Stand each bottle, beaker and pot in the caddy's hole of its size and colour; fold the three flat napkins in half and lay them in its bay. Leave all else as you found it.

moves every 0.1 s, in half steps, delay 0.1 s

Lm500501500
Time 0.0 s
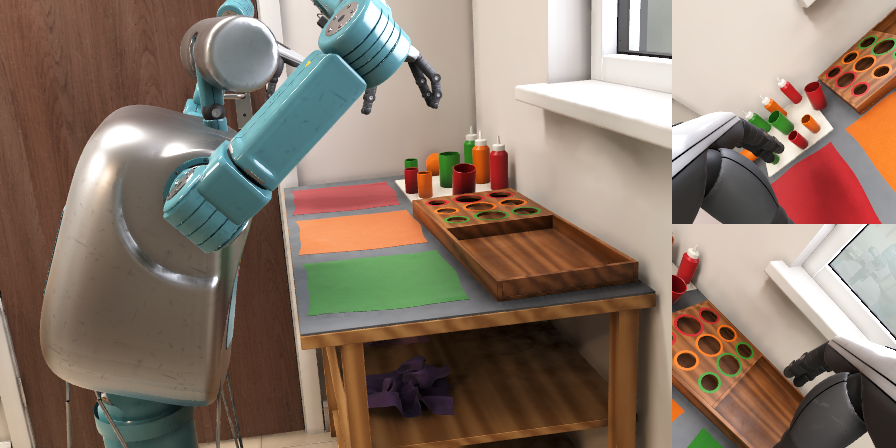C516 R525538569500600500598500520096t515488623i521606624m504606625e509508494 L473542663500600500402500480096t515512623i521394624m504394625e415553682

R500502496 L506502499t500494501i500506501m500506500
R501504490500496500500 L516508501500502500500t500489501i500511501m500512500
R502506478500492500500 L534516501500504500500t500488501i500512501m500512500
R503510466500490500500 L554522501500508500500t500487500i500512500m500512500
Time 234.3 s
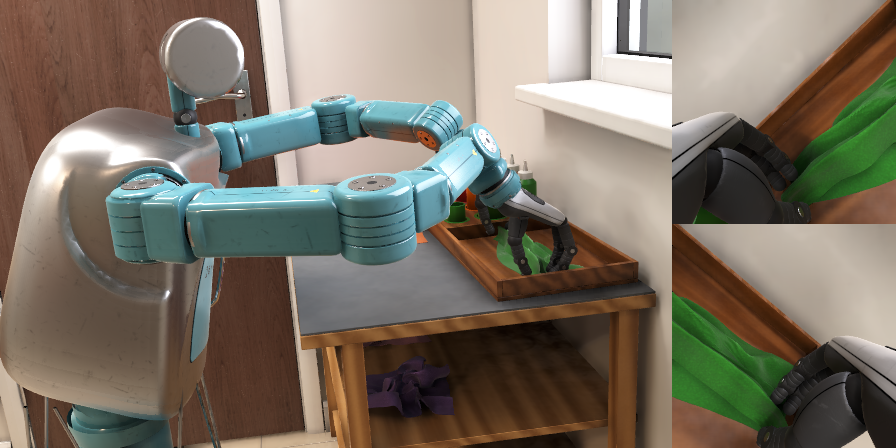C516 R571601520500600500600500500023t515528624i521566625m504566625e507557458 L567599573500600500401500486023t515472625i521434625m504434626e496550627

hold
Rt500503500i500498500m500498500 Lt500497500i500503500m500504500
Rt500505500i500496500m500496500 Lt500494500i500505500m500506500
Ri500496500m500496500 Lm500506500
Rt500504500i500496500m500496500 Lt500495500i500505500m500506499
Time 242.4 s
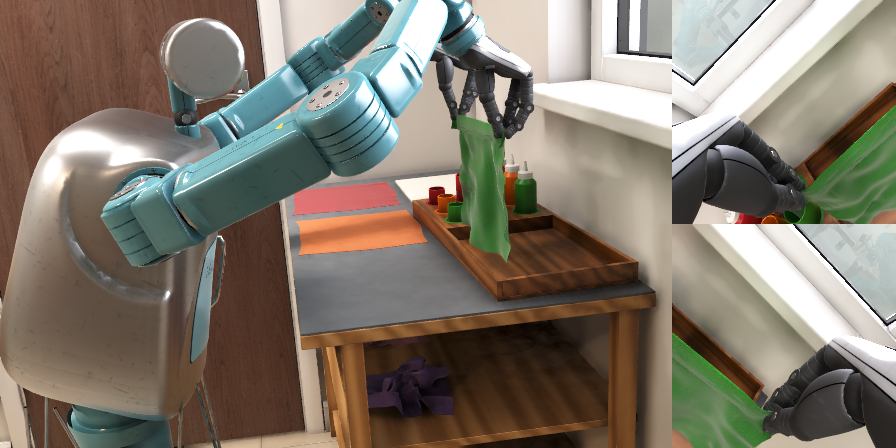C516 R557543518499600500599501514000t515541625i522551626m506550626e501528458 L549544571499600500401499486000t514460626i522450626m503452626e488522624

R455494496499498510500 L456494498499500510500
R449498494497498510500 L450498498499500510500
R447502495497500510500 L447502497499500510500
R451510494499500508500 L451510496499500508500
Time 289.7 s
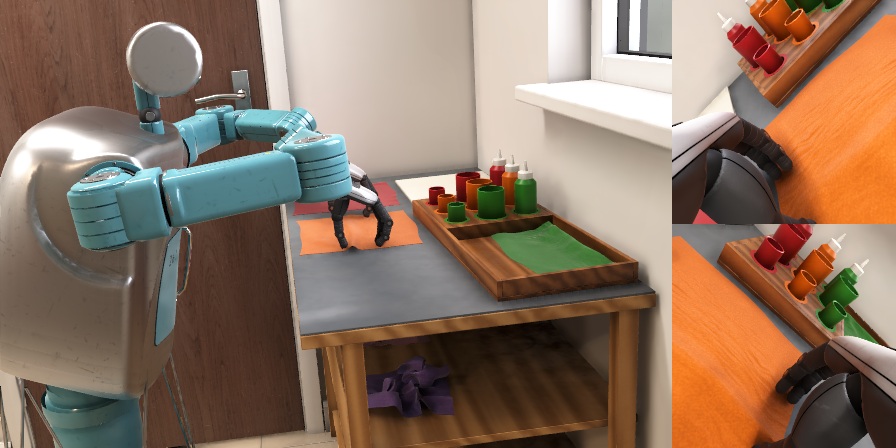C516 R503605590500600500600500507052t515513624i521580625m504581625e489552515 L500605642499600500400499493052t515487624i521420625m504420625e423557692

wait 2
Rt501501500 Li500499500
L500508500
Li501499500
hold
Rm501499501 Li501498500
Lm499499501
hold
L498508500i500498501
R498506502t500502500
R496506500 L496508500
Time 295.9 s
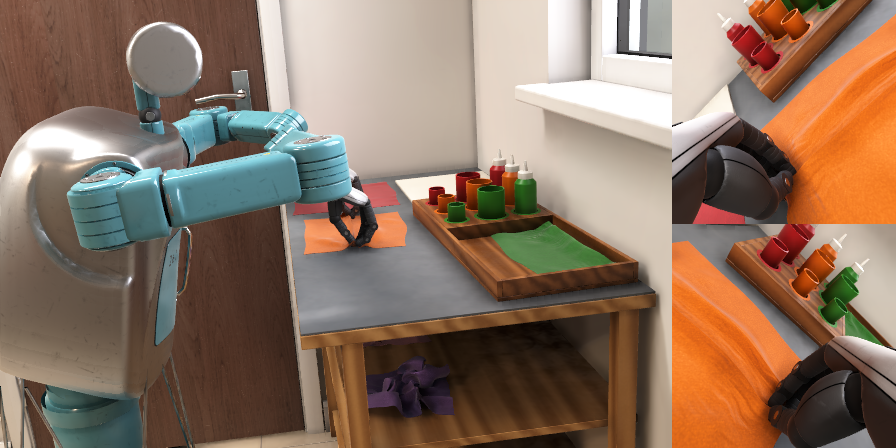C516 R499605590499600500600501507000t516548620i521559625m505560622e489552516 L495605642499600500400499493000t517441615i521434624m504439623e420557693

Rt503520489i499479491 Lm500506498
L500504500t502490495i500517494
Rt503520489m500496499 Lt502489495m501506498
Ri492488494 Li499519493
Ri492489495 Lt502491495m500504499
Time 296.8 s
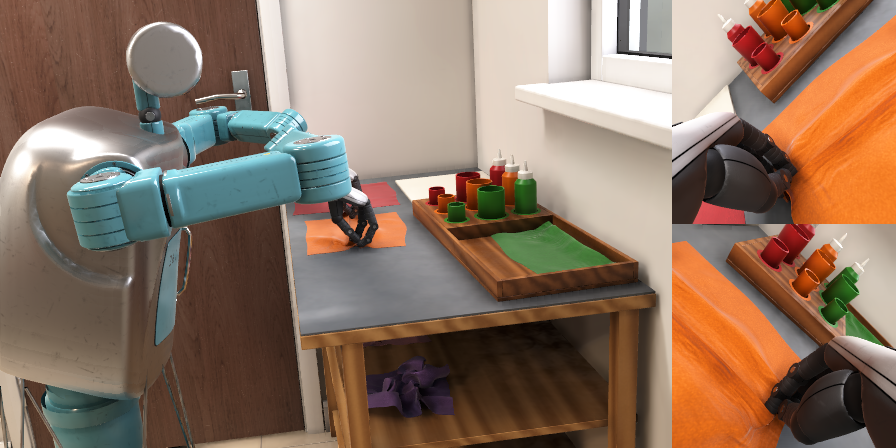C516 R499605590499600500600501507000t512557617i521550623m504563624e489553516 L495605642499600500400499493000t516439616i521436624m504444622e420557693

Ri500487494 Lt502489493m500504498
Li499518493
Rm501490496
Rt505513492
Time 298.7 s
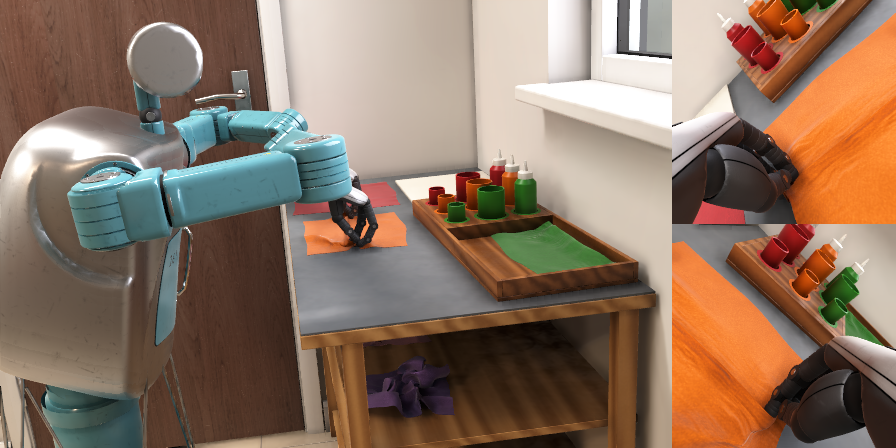C516 R499604590499600500600501507000t513557617i522547622m505562624e489552516 L495604642499600500400499493000t516439616i522436624m504444622e420557693

R500478498m500492497 L500478500
R500476500 L500476500
R500478502t502485507i500509504m500500501 L500478500
R500486502t502487507i500506504m500497501 L500486500
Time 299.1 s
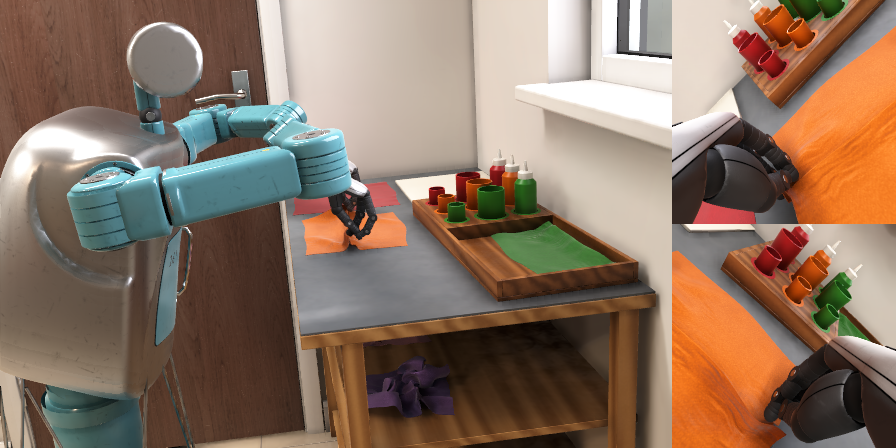C516 R499599589499600500600501507000t513556618i521546622m504562624e489550516 L495599642499600500400499493000t516439616i522437624m504444622e420556693

Rt503489507
Rt503492505i500501502m500495500
R500500500t504490504i500502501m500494499 L500500500
Rt503489503i500502501m500493499
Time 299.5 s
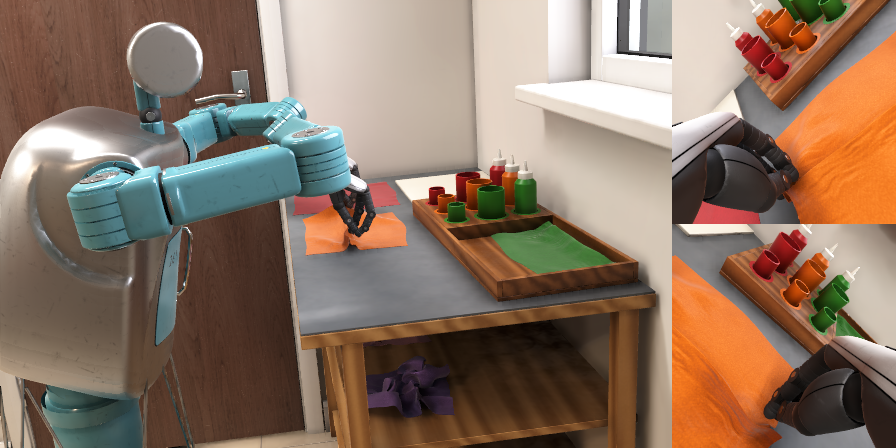C516 R499598590499600500600501507000t511553621i521549625m504559626e489549516 L495598642499600500400499493000t516439616i522437624m504444622e420556693

Ri501502501m500493499
R500498500t502487503i501505502m500496499
R498496500t502482503i502512502m500503499
R498496498t502478502i503515502m500510500
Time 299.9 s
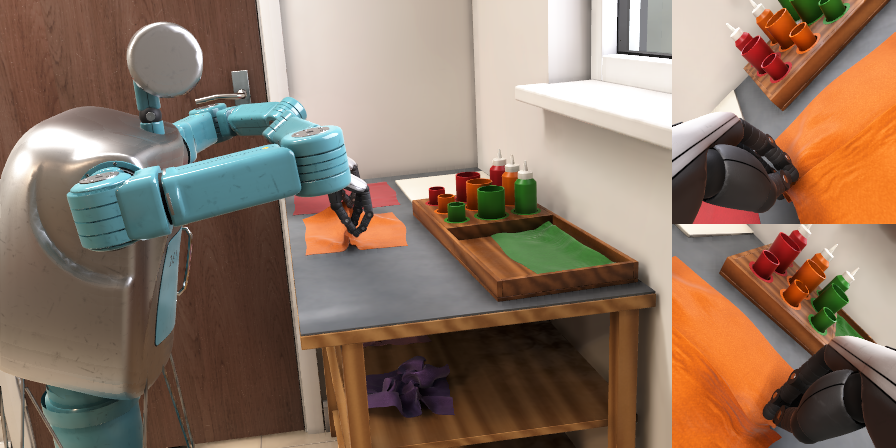C516 R498598590499600500600501507000t512541623i522554626m503558626e488549516 L495598642499600500400499493000t516439616i522437624m504444622e420556693

R498496498500500502500t502476502i502523503m500513500
R498496498t501483500i500516500m500513499e498484500
R496498498t501490500
R496502498i498503498
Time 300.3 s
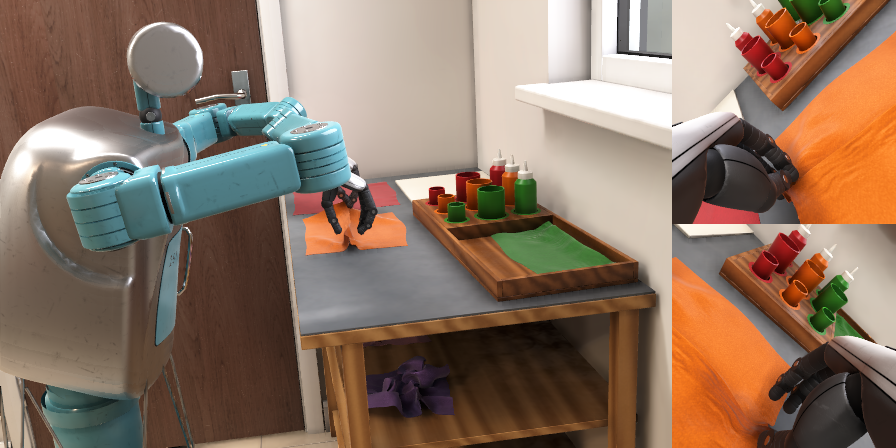C516 R498597589498600500600502507034t514522623i523572626m503571625e488547516 L495598642499600500400499493000t516439616i522437624m504444622e420556693

R498506500
R498506500t500500501
R498506500t501501501i499500500m501500500
R500508500t501501501
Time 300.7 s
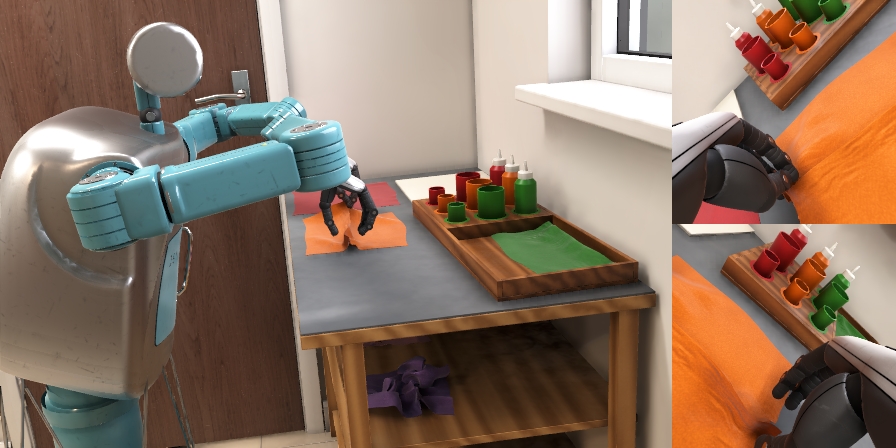C516 R497598589498600500600502507036t514521624i522573625m504573625e488548516 L495598642499600500400499493000t516439616i522437624m504444622e420556693

R500510500
R500510500
R500510500
R500510500
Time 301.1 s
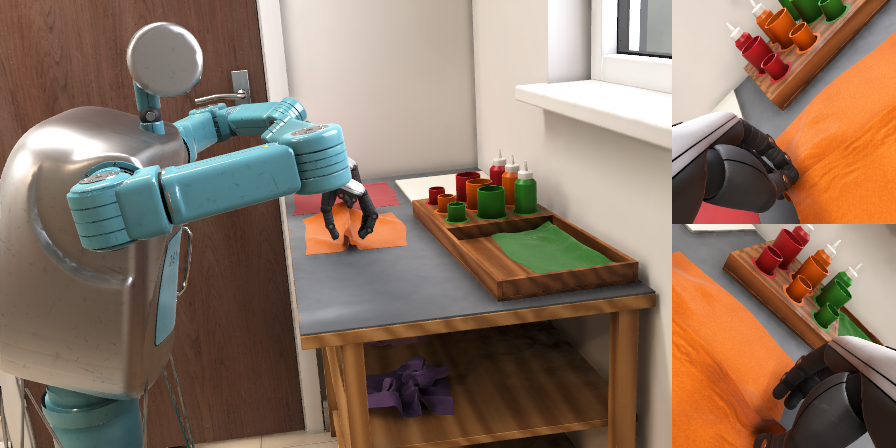C516 R497600589498600500600502507036t515522624i521573625m504573625e489549516 L495598642499600500400499493000t516439616i522437624m504444622e420556693

R500510500
R500508500
R500508500
R500510500
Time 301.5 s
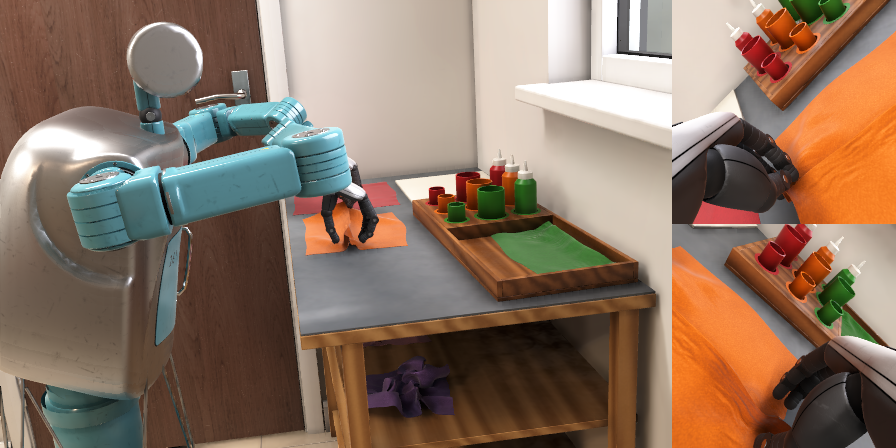C516 R497602589498600500600502507036t515522624i521572625m504573625e489550516 L495598642499600500400499493000t516439616i522437624m504444622e420556693

R500510500
R500508500
R500506500
R500504500
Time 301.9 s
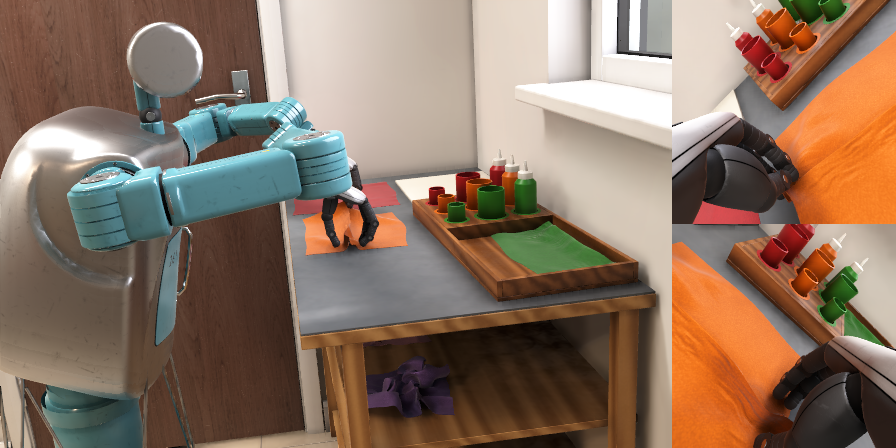C516 R497604589498600500600502507036t515522624i521572625m504573625e489551516 L495598642499600500400499493000t516439616i522437624m504444622e420556693

hold
R500502500
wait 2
Rt500501500i500498500
Rt500505500i500495500m500496500
Ri500495500
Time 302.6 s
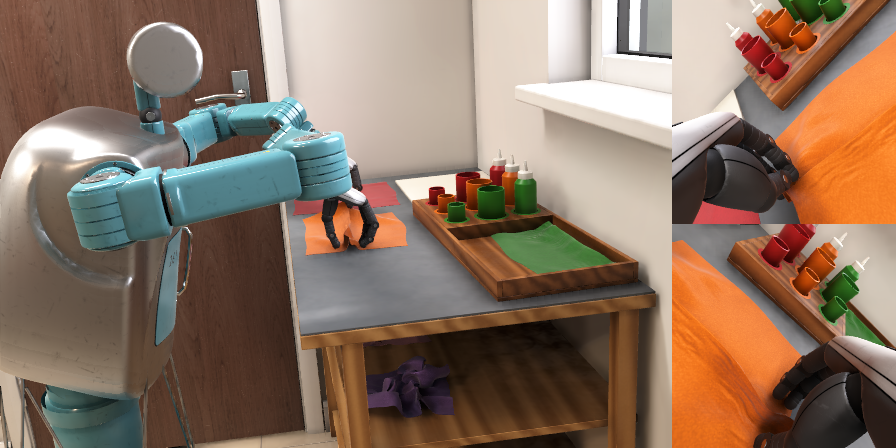C516 R497604589498600500600502507033t515523624i521571626m504572625e489551516 L495598642499600500400499493000t516439616i522437624m504444622e420556693

Rt500505500i500494500m500496500
Rt500505500i500494500m500495500
Ri500494500
Rt500504500i500494500m500496500
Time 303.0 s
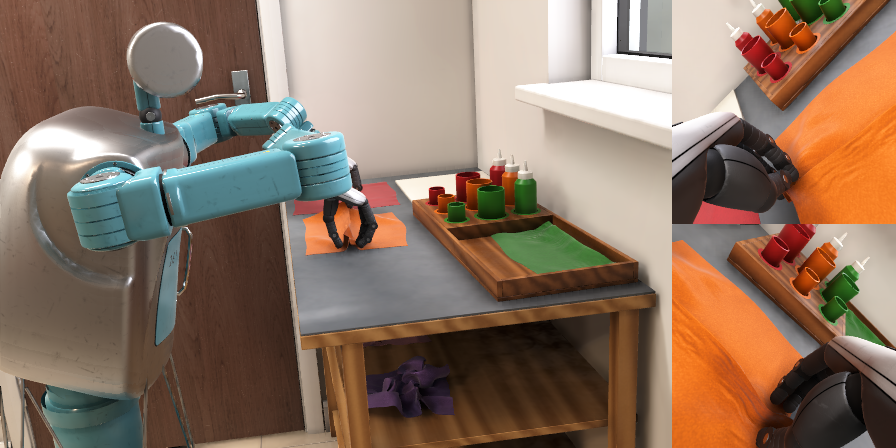C516 R497604589498600500600502507022t515528625i521564626m504567625e489551516 L495598642499600500400499493000t516439616i522437624m504444622e420556693

Rt500504500i500494500m500495500
Rt500505500i500494500
Rt500505500i500494500m500495500
Rt500505500i500494500m500495500
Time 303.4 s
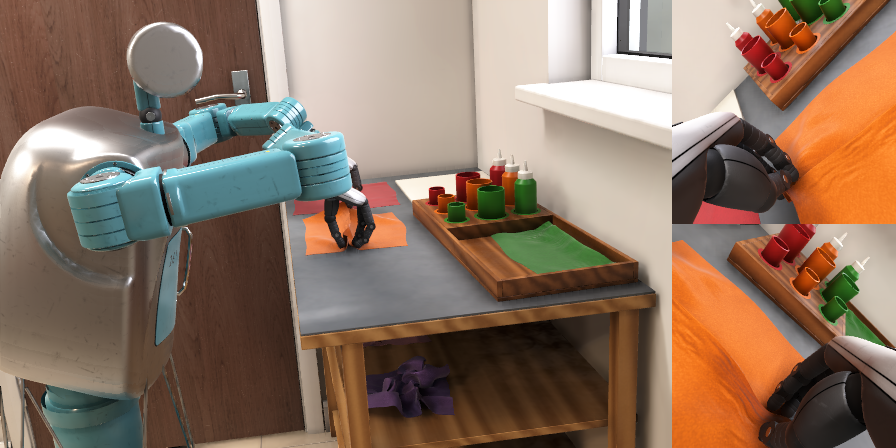C516 R497604589498600500600502507009t515534625i521556626m504561625e489551516 L495598642499600500400499493000t516439616i522437624m504444622e420556693

Rt500505500i500493499m500495500
Rt500505500i500493499m500495500
Rt500505500i500494499m500495500
Rt500506500m500495500
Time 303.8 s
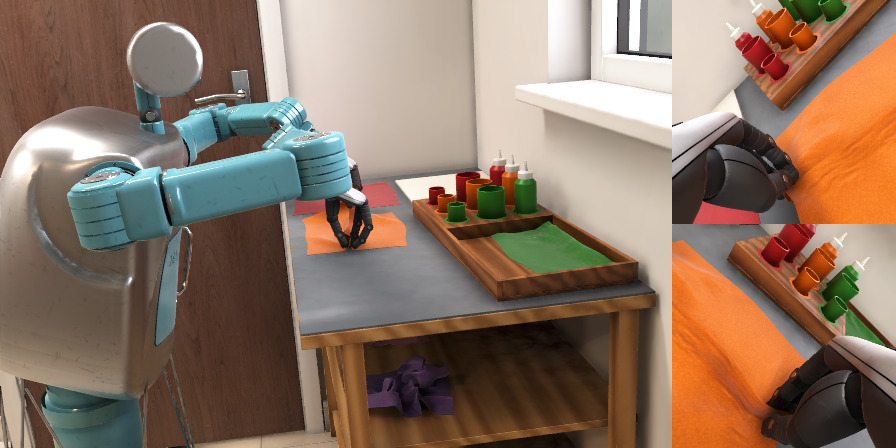C516 R497604589498600500600502507001t515537625i522551626m504556625e489551516 L495598642499600500400499493000t516439616i522437624m504444622e420556693

Rt500507500m500495500
Rt500504499i499498500m500494500
Rt500504498m500494499
Rt501515495i499491497m500497498
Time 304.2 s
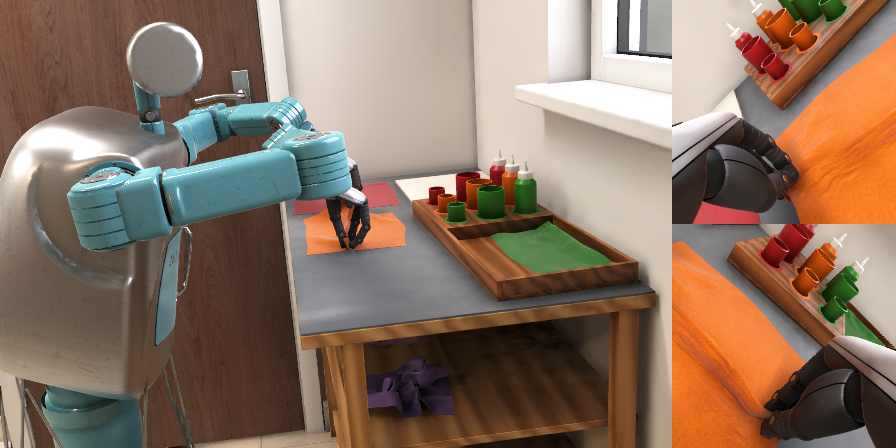C516 R497604589498600500600502507000t515537626i522551626m504551626e489551516 L495598642499600500400499493000t516439616i522437624m504444622e420556693

Rt503528489i498483492m500494495
Rt504539482i497476488m501491494
Rt505539481i496475487m501490494
Rt505538481
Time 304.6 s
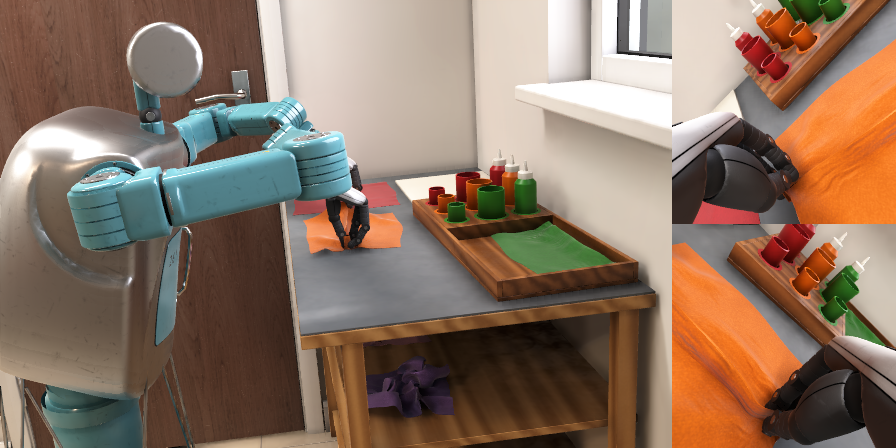C516 R497604589498600500600502507000t515540625i521550626m505550625e489551516 L495598642499600500400499493000t516439616i522437624m504444622e420556693

Rm499490494
hold
hold
L500502500
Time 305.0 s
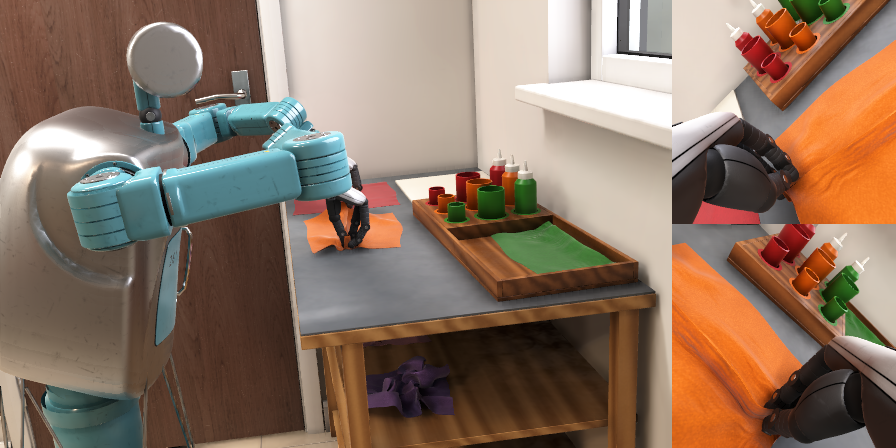C516 R497604589498600500600502507000t515540626i522550626m506550625e489551516 L495598642499600500400499493000t516439616i522437624m504444622e420556693

L498504500
L496508500
L494510501
L494512501
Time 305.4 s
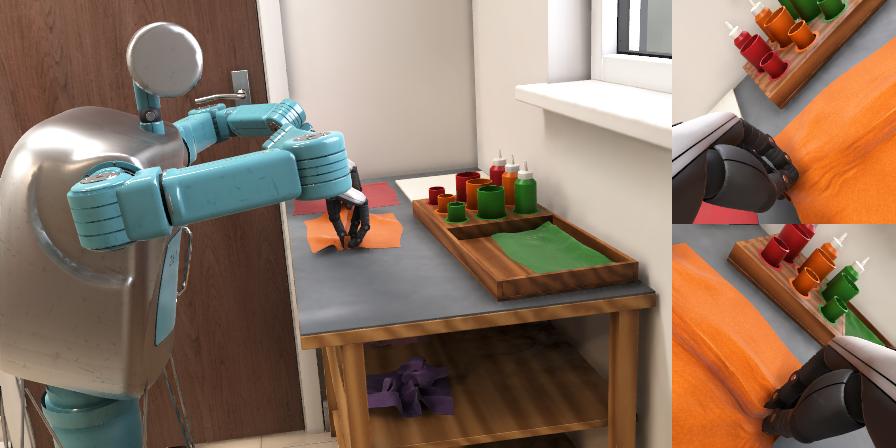C516 R497604589498600500600502507000t515540626i522550626m506550625e489551516 L494600642499600500400499493000t516439616i522437624m504444622e419556693

L494512501
L496510500
hold
L500502500
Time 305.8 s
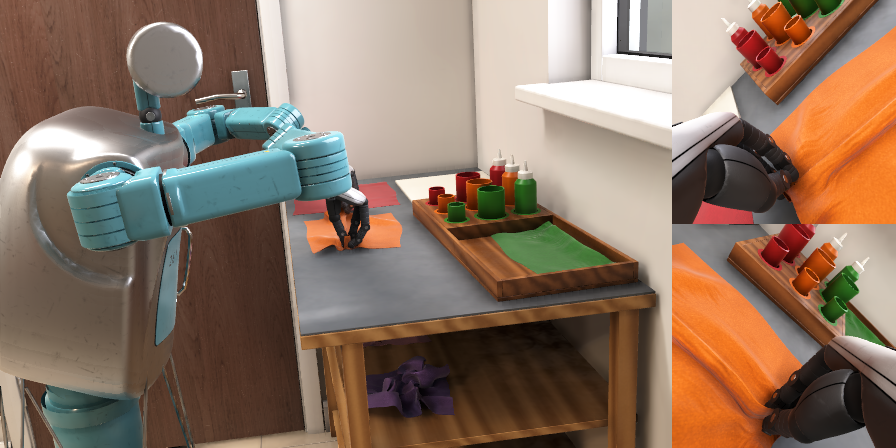C516 R497604589498600500600502507000t515540626i522550626m506550625e489551516 L493602642499600500400499493000t516439616i522437624m504444622e418557693

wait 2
R500498500 L500498500
R500494500 L498492500500500498500
R500486500 L498484500
R502478500500500498500 L496480500
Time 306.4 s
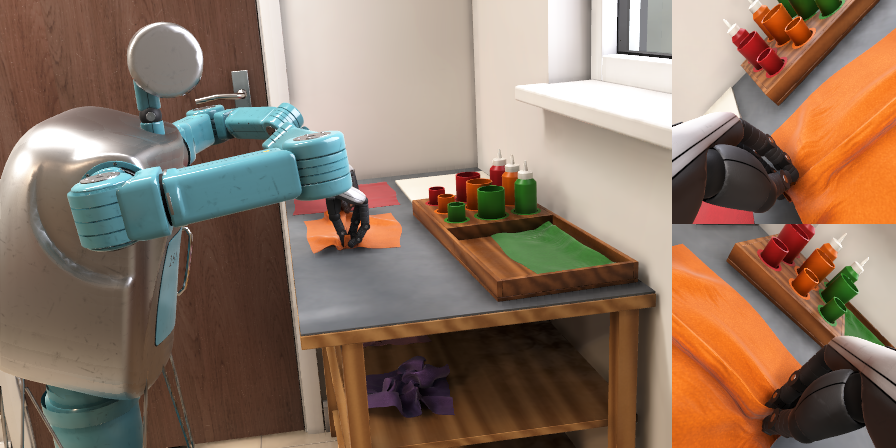C516 R497603589498600500600502507000t515540626i522550626m506550625e489551516 L493600642500600500400500493000t516439616i522437624m504444622e418556693

R504474500 L496476500
R502474500500500498500 L496476500500500498500
R502476498 L496476500
R502476500e498480496 L498476502
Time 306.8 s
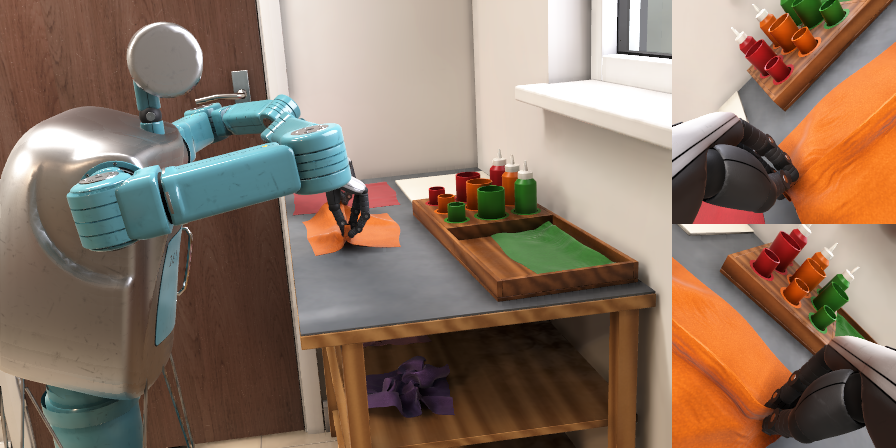C516 R498598589499600500600501507000t515540626i522550626m506550625e488548515 L492595642501600500400501493000t516439616i522437624m504444622e417556693

R504476500e497474494 L498476502
R504476500e496472498 L498478500
R504482498e496476498 L498486500
R502488500e496478498 L500490500
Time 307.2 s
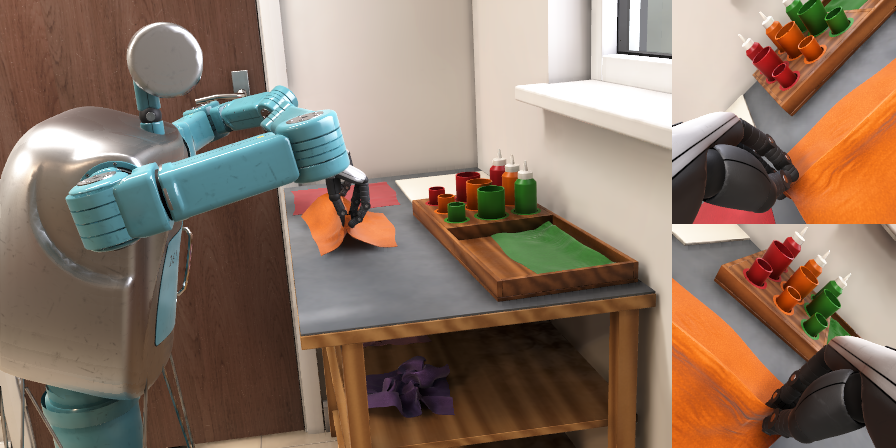C516 R499593589499600500600501507000t515540626i522550626m506550625e488542515 L492591642501600500400501493000t516439616i522437624m504444622e417555693

hold
R500500500
hold
hold
hold
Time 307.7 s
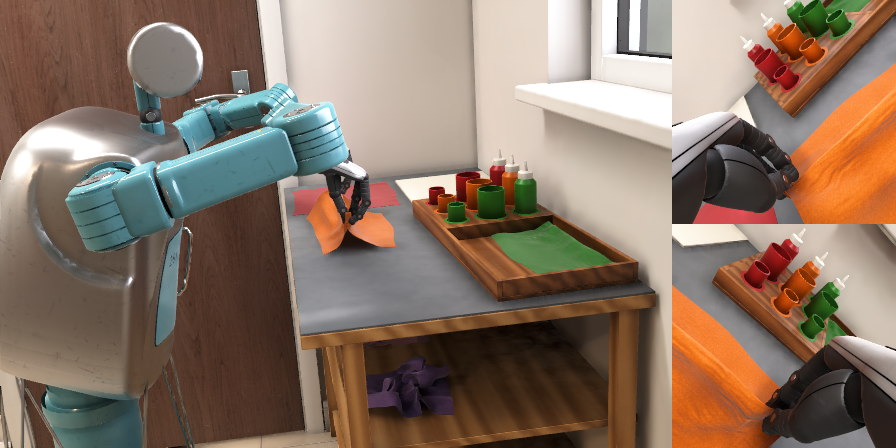C516 R499592589499600500600501507000t515540626i522550626m506550625e487541515 L492590642501600500400501493000t516439616i522437624m504444622e417555693

hold
R502492500 L502490500
R506482499 L504478500
R512468497502500498500 L510460497
R518456494 L515446493500498502500
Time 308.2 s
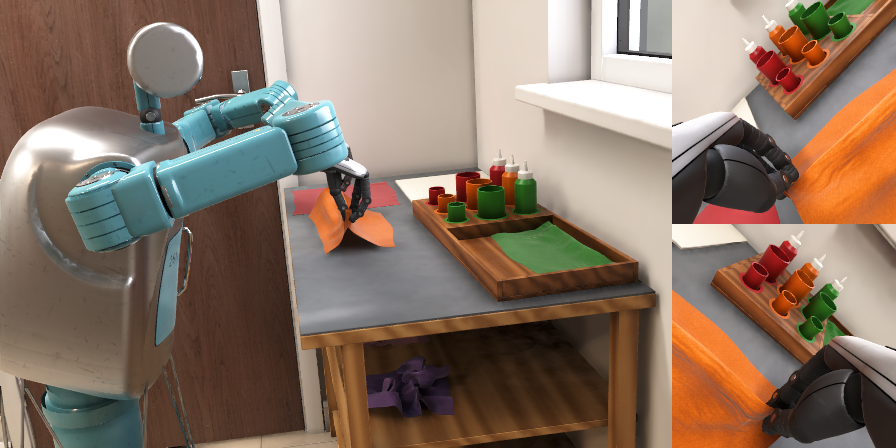C516 R500590589499600500600501507000t515540626i522550626m506550625e487539514 L493587642500600500400500493000t516439616i522437624m504444622e419554693

R523452486 L519440484
R526454476 L520444474
R529460463500498500500 L523452462500498500500
R530466453e502482450 L528460451e564468474
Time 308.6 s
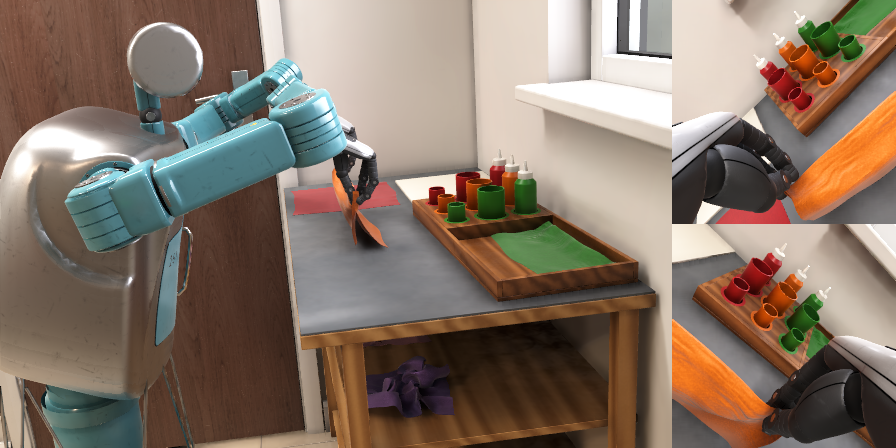C516 R505580585500600500600500507000t515540626i522550626m506550625e487536508 L497575638500600500400500492000t516439616i522437624m504444622e430549690

R531472445500498500500 L529468443502498500500
R533478443500498500500 L527474441
R533486439500496500500 L527484439500496500500
R531494437 L529490437
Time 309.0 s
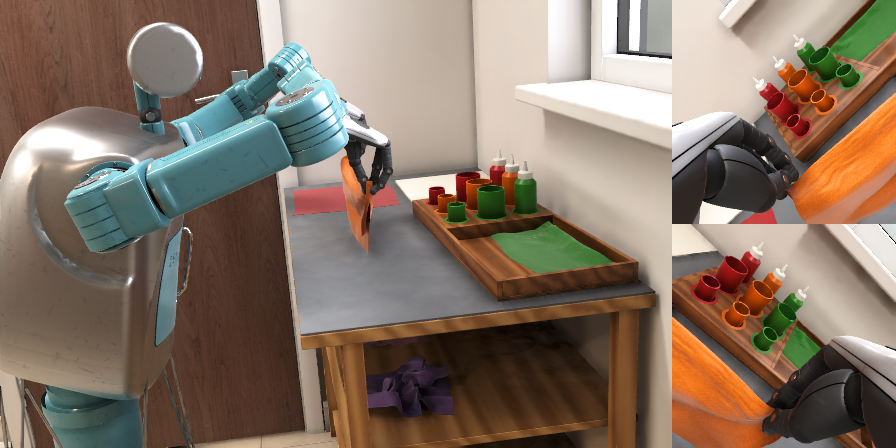C516 R511574574500600501600500509000t515540626i522550626m506550625e488534496 L503569626500600501400500490000t516439616i522437624m504444622e445543682

R530498435 L528496433
R530500435500498500500e492504436 L526500433500498498500
R530500435 L526502433
R530500433 L526502433
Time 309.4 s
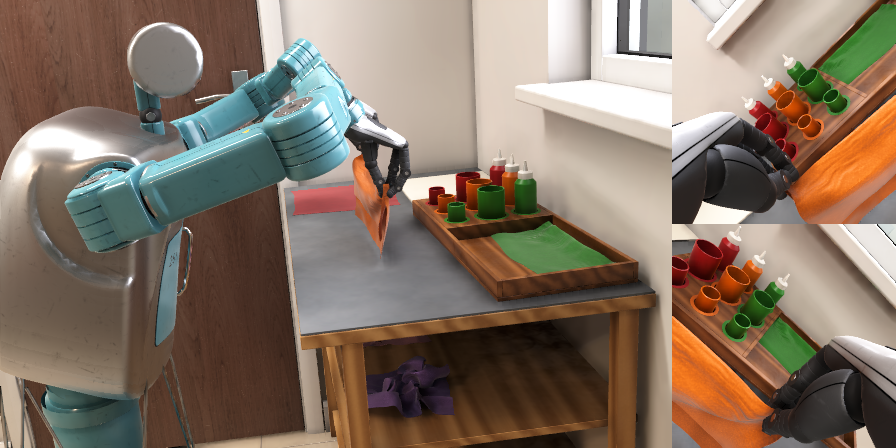C516 R519574558500600501599500511000t515540626i522550626m506550625e486536482 L509568610500600500401500488000t516439616i522437624m504444622e457540672

R530502433498498500500 L526502433500498500500e547484446
R530500433 L526502433e543482444
R528500435500498500500 L526500433500498498500e539486444
R530502435500498500500 L526502433e539492440
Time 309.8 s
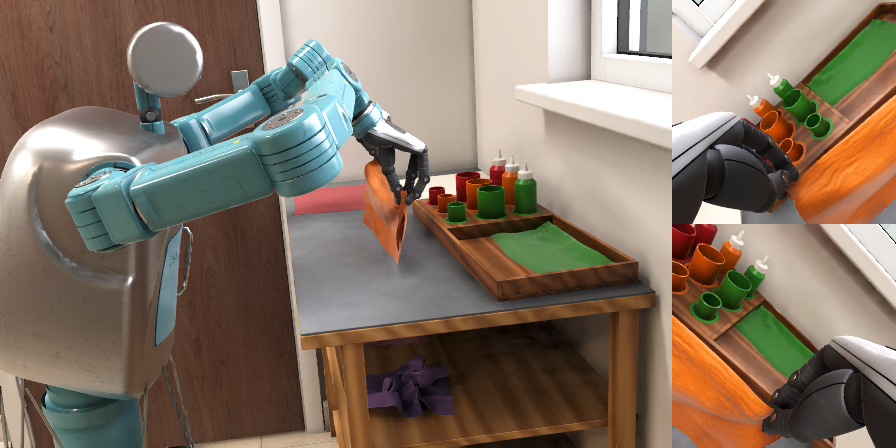C516 R524574545500600500599500512000t515540626i522550626m506550625e483539470 L514568598500600500401500487000t516439616i522437624m504444622e467537660

R528502433 L526502433500498500500e535492441
R526504431500498500500 L524504434e532490435
R522504432 L520504432
R516506430 L514506430
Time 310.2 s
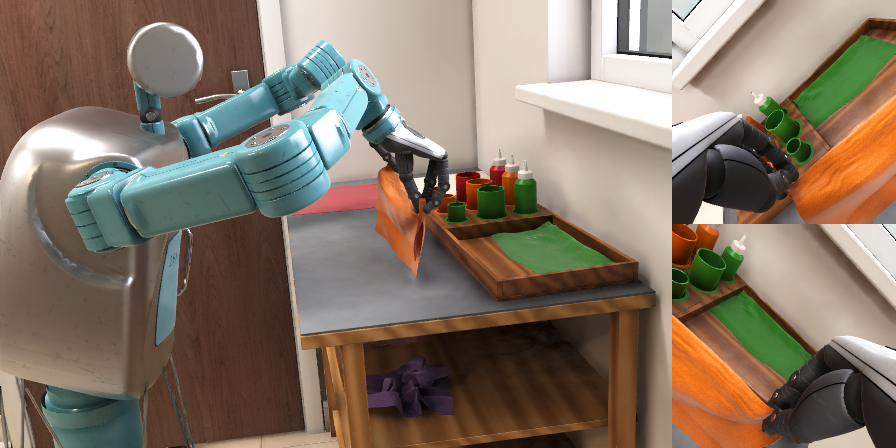C516 R530575531500600500599500514000t515540626i522550626m506550625e479542459 L519569583499600501401500486000t516439616i522437624m504444622e474535647

R512510433 L512510433
R510510437 L510510437
R508506451 L508506451
R505504469 L503504470
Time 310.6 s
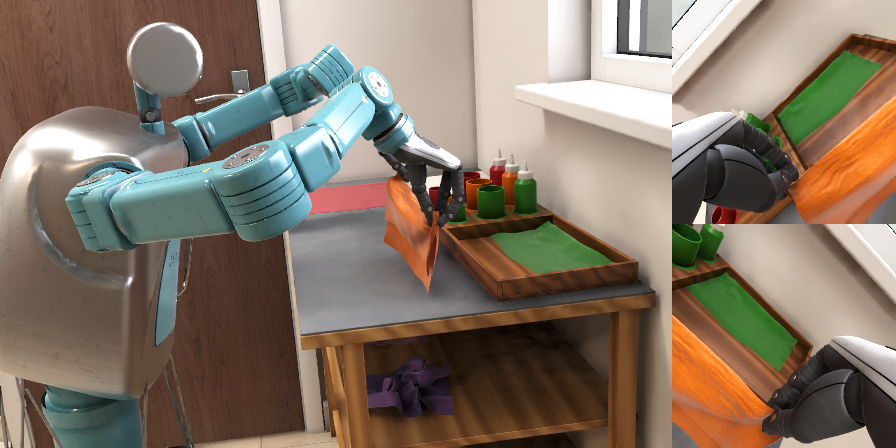C516 R533576517500600500599500514000t515540626i522550626m506550625e473545450 L522571569500600501401500486000t516439616i522437624m504444622e478535635

R501502486 L501502488
hold
R500500500
hold
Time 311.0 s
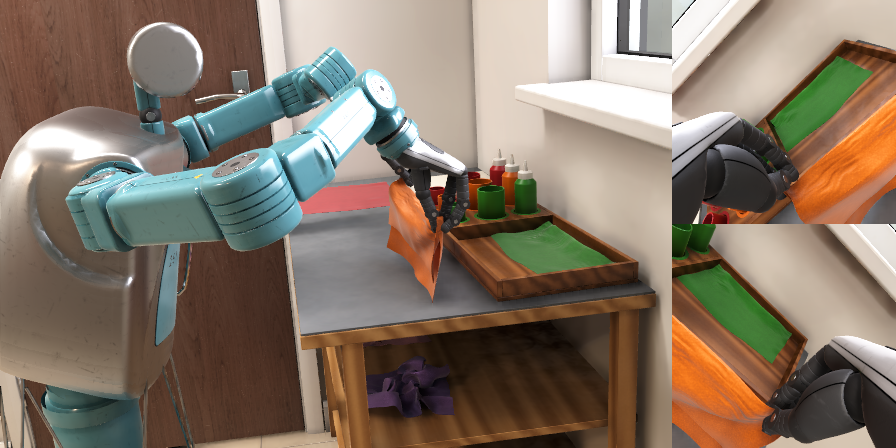C516 R533577515500600500599500514000t515540626i522550626m506550625e472546449 L522571567500600500401500486000t516439616i522437624m504444622e478535633

hold
hold
L500500500500498500500
hold
hold
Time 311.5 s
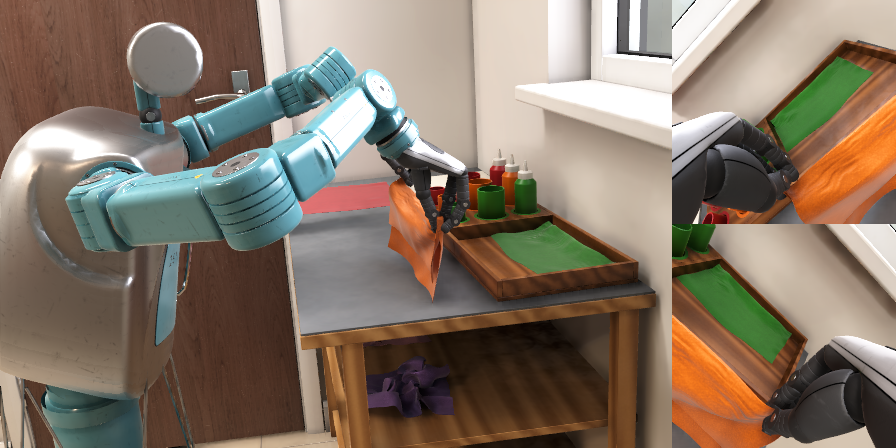C516 R533577515500600500599500514000t515540626i522550626m506550625e472546449 L522571567500600500401500485000t516439616i522437624m504444622e478535633

R502494500e498490500 L502494500
R506486499 L506486499
R510472499 L510474499
R516462501 L514466499
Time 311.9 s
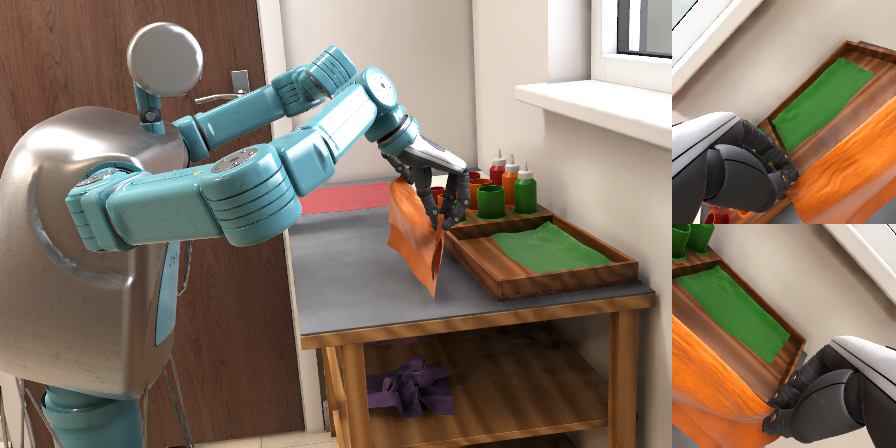C516 R534575515500600500599500514000t515540626i522550626m506550625e473543450 L523569567500600500401500485000t516439616i522437624m504444622e478534632

R518458500 L516460499498500500500e493478493
R522460500 L520462498
R528466502 L526468500
R534476501500500498500 L534478503500500498500
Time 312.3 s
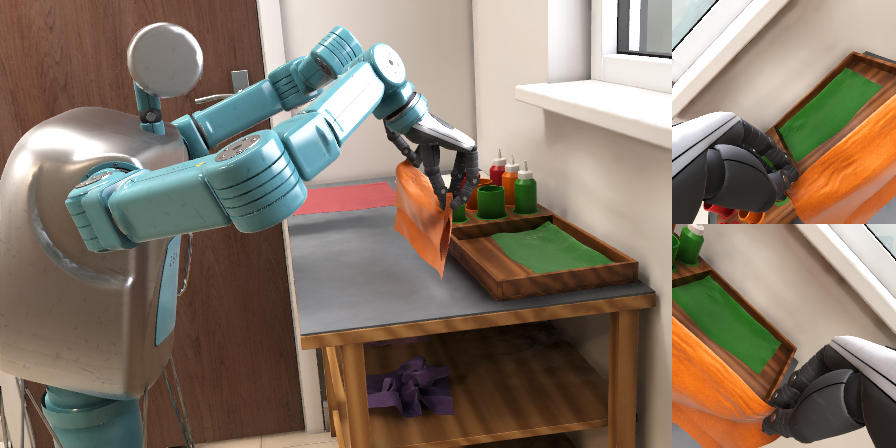C516 R538566515500600500599500514000t515540626i522550626m506550625e475540454 L527561566500600500401500485000t516439616i522437624m504444622e477530629

R541486504 L541488504
R545494506500500496500 L545494506500500496500
R547498506 L549498506
R549498506 L549500508502500496500
